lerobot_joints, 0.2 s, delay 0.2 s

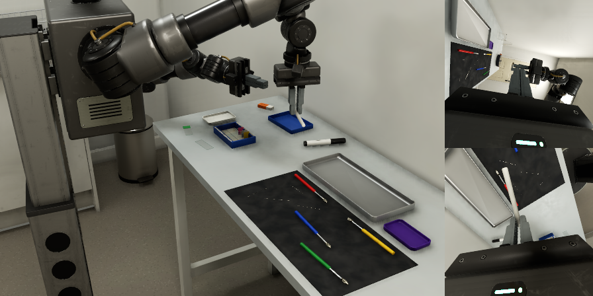R joints 115 16 -117 99 -67 20 -86, 532 -139 223, 0 -1 -100, -97 22 0, 7. L joints 27 36 -38 117 -26 -2 141, 520 54 230, 43 -90 -1, 0 -1 100, 0. Torso joints 803. Camera -36 -1265 751, 27 85 -45, 95 -32 -3
{"right_j1.pos": 114.9, "right_j2.pos": 15.8, "right_j3.pos": -117.3, "right_j4.pos": 99.0, "right_j5.pos": -66.7, "right_j6.pos": 20.4, "right_j7.pos": -85.6, "right_grip.pos": 7, "left_j1.pos": 27.5, "left_j2.pos": 36.1, "left_j3.pos": -37.9, "left_j4.pos": 116.7, "left_j5.pos": -26.2, "left_j6.pos": -2.3, "left_j7.pos": 141.3, "left_grip.pos": 0, "t1.pos": 803.3}

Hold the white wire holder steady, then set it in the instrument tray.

{"right_j1.pos": 116.4, "right_j2.pos": 12.1, "right_j3.pos": -116.5, "right_j4.pos": 97.0, "right_j5.pos": -66.3, "right_j6.pos": 22.9, "right_j7.pos": -101.0, "right_grip.pos": 0, "left_j1.pos": 29.7, "left_j2.pos": 30.8, "left_j3.pos": -40.5, "left_j4.pos": 115.6, "left_j5.pos": -27.0, "left_j6.pos": -7.5, "left_j7.pos": 139.9, "left_grip.pos": 0, "t1.pos": 803.1}
